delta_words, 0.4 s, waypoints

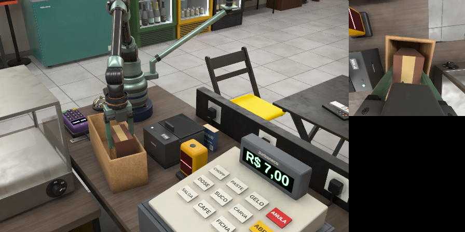R -178 659 992, 0 100 0, -91 0 -41, 59. Camera 791, 0 49 87, 100 1 0

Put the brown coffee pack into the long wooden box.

R down 3 away 1 open 10
